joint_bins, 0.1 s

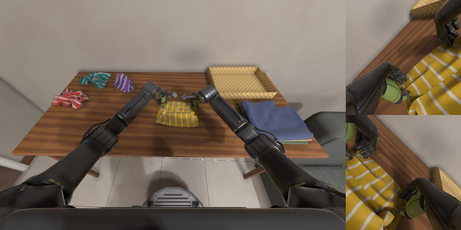R joints 45 19 -45 75 23 -66 32, 617 -132 776, 0 0 -100, 100 9 0, 22, tips 14 26 125, 21 64 125, 4 63 126, -13 62 122, -28 66 109. L joints 50 8 -46 61 24 -61 24, 641 55 776, 0 -1 -100, -97 23 -1, 23, tips 14 -26 125, 21 -65 125, 4 -64 125, -13 -61 122, -28 -66 109. Torso joints 390. Base. Head 0 52. Camera 96 0 1352, 62 0 -79, 0 -100 0

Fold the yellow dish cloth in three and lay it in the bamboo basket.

128 128 128 128 128 128 128 30 128 129 128 128 127 128 128 127 128 128 126 128 128 127 128 128 128 128 128 128 128 128 33 128 126 128 128 129 128 128 129 128 128 129 128 128 130 128 128 128 128 128 128 128
